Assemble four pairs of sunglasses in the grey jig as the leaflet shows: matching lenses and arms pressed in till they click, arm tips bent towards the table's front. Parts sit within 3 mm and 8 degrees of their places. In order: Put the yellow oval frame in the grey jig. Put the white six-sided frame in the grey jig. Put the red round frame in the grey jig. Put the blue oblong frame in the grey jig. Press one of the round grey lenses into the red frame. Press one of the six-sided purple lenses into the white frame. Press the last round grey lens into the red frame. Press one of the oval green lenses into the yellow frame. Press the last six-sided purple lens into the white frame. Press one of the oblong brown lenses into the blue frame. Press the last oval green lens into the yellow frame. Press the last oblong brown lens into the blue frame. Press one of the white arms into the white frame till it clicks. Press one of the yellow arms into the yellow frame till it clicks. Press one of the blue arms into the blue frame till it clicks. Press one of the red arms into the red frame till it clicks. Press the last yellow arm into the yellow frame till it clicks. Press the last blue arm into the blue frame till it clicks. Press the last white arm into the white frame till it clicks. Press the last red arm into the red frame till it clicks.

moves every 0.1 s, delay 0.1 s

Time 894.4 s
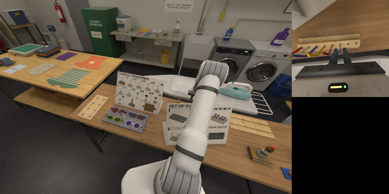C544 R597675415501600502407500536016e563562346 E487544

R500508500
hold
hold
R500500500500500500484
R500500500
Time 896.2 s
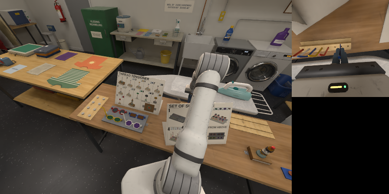C544 R585664411501600502407500536003e555551340 E487544

R448485483
R447486483
R447489484
R446493486499499500500
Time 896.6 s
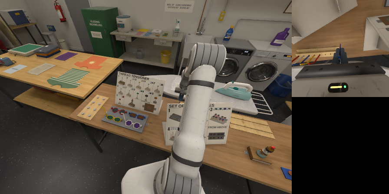C544 R563658404501600502407500535003e544540334 E487544

R445496488
R444499489
R444501491
R445503492
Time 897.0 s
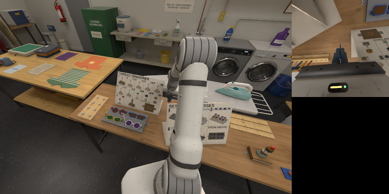C544 R540656399501600501406501535003e532535329 E487544

R444504494499499501500
R444506496
R444507497
R444507498
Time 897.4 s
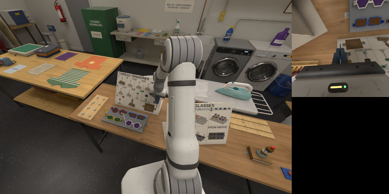C544 R517657397501600500406501534003e521535329 E487544

R444507500500499501500
R444507502
R444507504
R444507504
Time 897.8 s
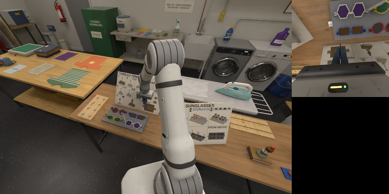C544 R493661397500600500406500533003e510538331 E487544

R446507504
R451507504500499501500
R459508504
R473510502
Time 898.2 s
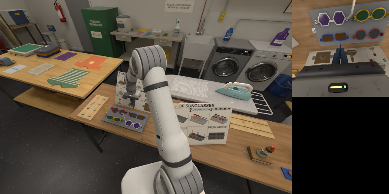C544 R471664398500600500405500533003e499544334 E487544

R487512501
R496509500500500500500
hold
hold
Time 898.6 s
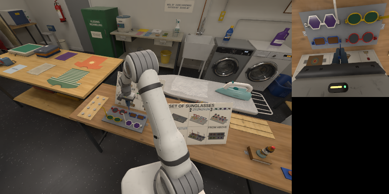C544 R463668399500600500405500532003e494548336 E487544

hold
R500505498
R500511497
R500513497
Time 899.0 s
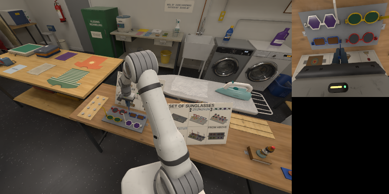C544 R463669399500600500405500532003e494548337 E487544

R500511498500500501500
R500509499
R500508500
R500507500
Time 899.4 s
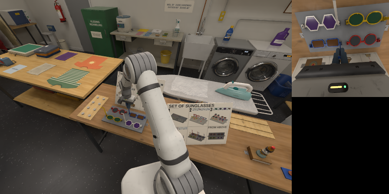C544 R463674398499600500405499532003e493550338 E487544

R500507500
hold
R500505500
hold
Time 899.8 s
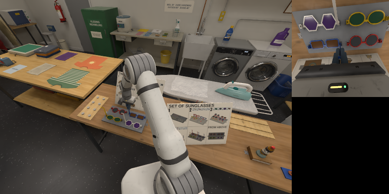C544 R463676398499600500405499532003e492552339 E487544

hold
R500504499
R500507500
R501508500
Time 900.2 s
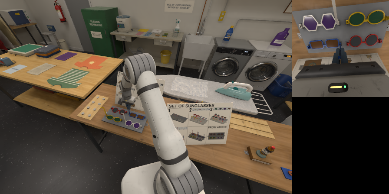C544 R463676398499600500405499532003e492552340 E487544

R501510500
hold
hold
R500505500
R500501500
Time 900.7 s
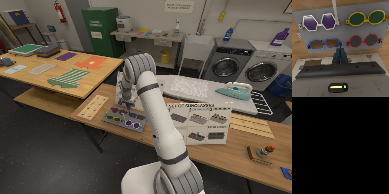C544 R463676399499600500405499532003e492552340 E487544

R500499500
R500497500
hold
R500497500
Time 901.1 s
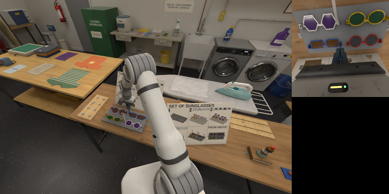C544 R463676398499600500405499532003e492552339 E487544

hold
hold
hold
R500502500
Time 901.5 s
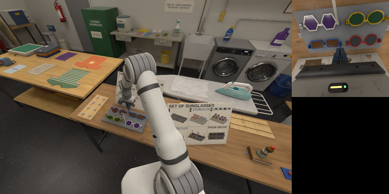C544 R463675398499600500405499532003e492551339 E487544

R500503500
hold
R500501499
hold
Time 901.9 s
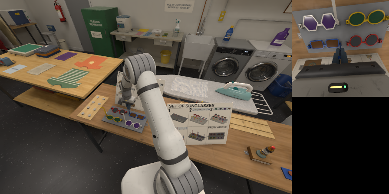C544 R463676398499600500405499532003e492552339 E487544

hold
R500500500500500500513
hold
hold
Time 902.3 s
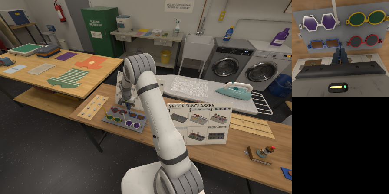C544 R463676398500600500405500532009e492552339 E487544

hold
R501498500
R500488500
R500477500
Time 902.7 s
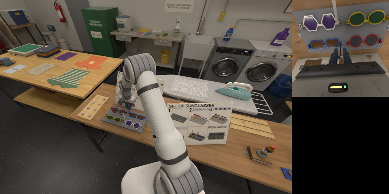C544 R463676398499600500405500532016e492552339 E487544

R500469500
R500467500
R500466500
R503467500
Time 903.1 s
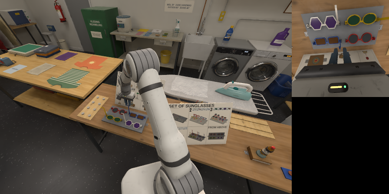C544 R463663398499600500405499532016e494546335 E487544

R521475502
R541485504
R553494506
R556499506
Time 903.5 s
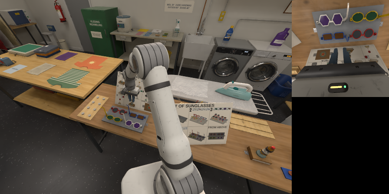C544 R474654399499600500405499532016e500540330 E487544

R556502505500501500500
R557502505
R557501506501501499500
R557501506
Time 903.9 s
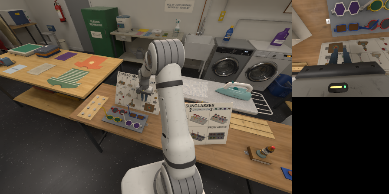C544 R498655401499600500406499533016e512538331 E487544

R556501506
R557502506
R557502506
R557502506500501499500
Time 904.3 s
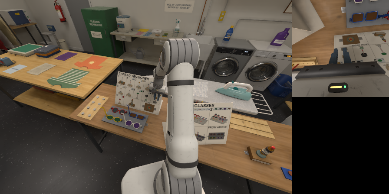C544 R521655404499600501406499534016e523537332 E487544

R556502506
R556502506
R556501505501501500500
R557501505
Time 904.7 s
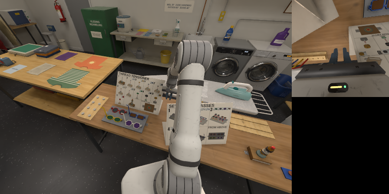C544 R545656406500600500406500534016e534539334 E487544

R557501506
R557502507
R557502506500501499500
R557502505
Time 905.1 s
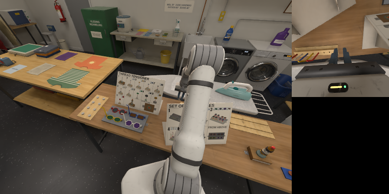C544 R569657409499600501406499535016e545543336 E487544

R556501505501501499500
R555502506
R550501506
R543502505
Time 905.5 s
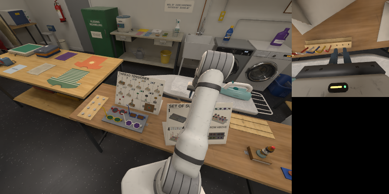C544 R592658411500600502407499536016e557549338 E487544

R533501503
R523501502
R512500501
hold
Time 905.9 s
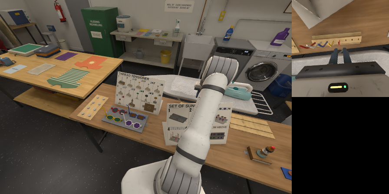C544 R604658412500600502407500536016e564555340 E487544

hold
hold
hold
R500507500
R500516500
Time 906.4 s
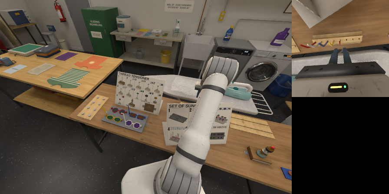C544 R605658412500600502407500536016e565555340 E487544

R500527500
R500532500
R500533499
R500530499
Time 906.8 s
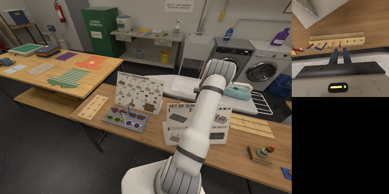C544 R605668412500600502407500536016e566560343 E487544

R500524499
R500516500
R500508500
hold
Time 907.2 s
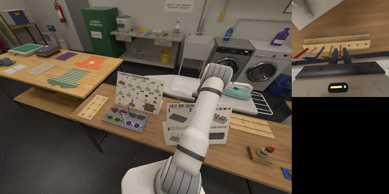C544 R605678412500600502407500536016e568565345 E487544

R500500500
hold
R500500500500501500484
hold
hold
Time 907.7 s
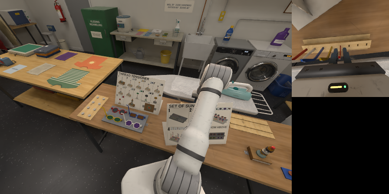C544 R605679412501600502407500537016e568565346 E487544

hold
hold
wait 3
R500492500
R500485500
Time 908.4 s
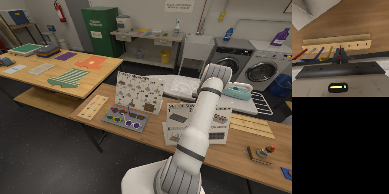C544 R605679412501600502407500537003e568565346 E487544

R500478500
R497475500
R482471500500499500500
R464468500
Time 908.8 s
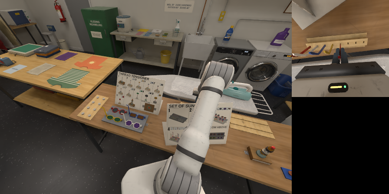C544 R605671412501600502407500537004e567561343 E487544

R452467500
R449469500
R449471499
R448472499
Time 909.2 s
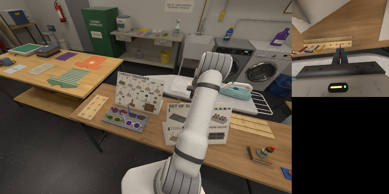C544 R587658412501600502407500536003e556549339 E487544

R447472500499499501500
R447472500
R447472500
R447473500
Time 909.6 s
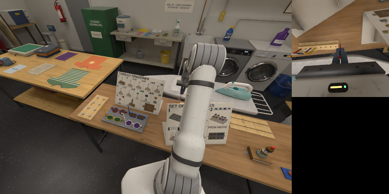C544 R565646412501600502407500536003e544541334 E487544

R447475500
R446479500499499500500
R443485500
R441493500
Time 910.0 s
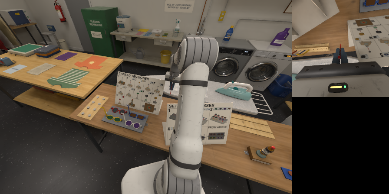C544 R543636412501600501406500535003e533535329 E487544

R441501500
R442506500
R443511500
R443514500500499501500
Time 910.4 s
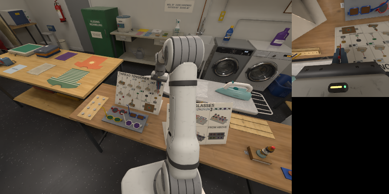C544 R519635413501600501406501535003e523535329 E487544

R443517500
R443517500
R444518500
R444518500499499501500
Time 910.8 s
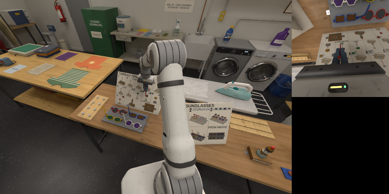C544 R495642413501600501406500534003e512539333 E487544

R443518500
R443517500
R443517499
R444517499
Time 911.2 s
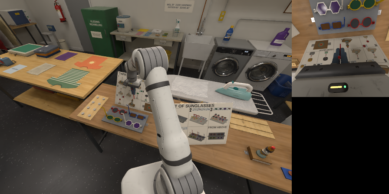C544 R471649413500600499406500533003e500546337 E487544

R444518500
R444518500
R444518500500499500500
R445517500
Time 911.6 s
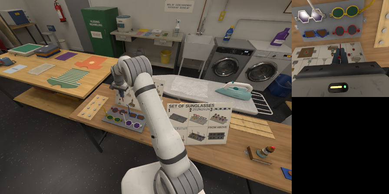C544 R448657413500600500406500533003e487556340 E487544

R449517500500499501500
R457516500
R472515500
R485515500
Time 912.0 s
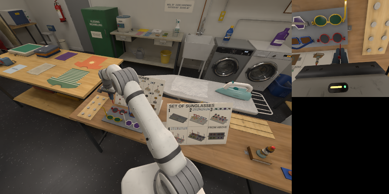C544 R427664413500600499405500532003e476570343 E487544

R495510500
hold
hold
hold
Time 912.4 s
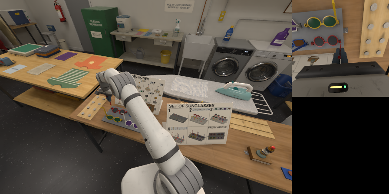C544 R423668413500600499405500532003e473574344 E487544

R501505498
R501510497
R501512497
R501511499
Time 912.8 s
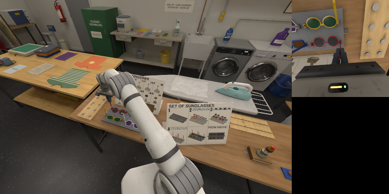C544 R423671412499600499405500532003e473574344 E487544

R500509499500501500500
R500508500
R500507500
R500507500
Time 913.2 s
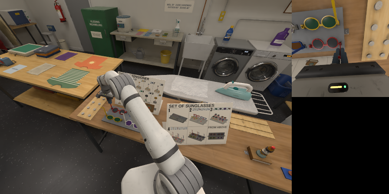C544 R423675412500600499406500533003e472576344 E487544

hold
hold
hold
R501504500
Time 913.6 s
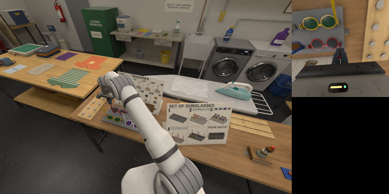C544 R423676412500600499406500533003e472577345 E487544

R501507500
R501508500
R500510500
hold
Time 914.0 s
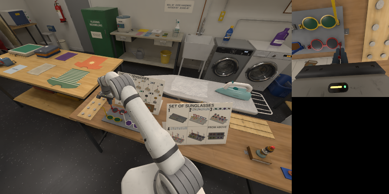C544 R423676413499600499406499533003e472577345 E487544

hold
hold
R500505500
R500501500
R500499500
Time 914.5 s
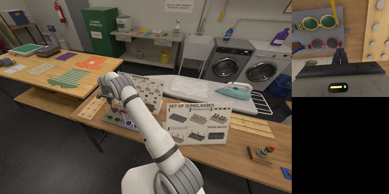C544 R423676412500600499406500533003e472578345 E487544

R501497500
R501496500
R500497500
hold
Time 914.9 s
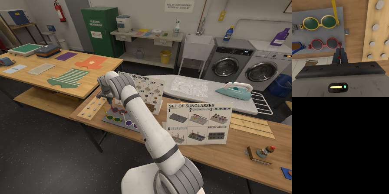C544 R423675412499600499406500533003e472577345 E487544

hold
hold
R500501500
R500503500
hold
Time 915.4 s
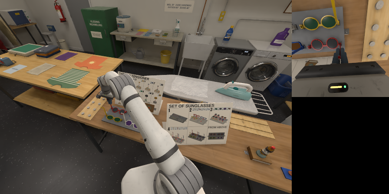C544 R423676412499600499406500533003e472577345 E487544

hold
hold
R500500500500500500513
hold
hold
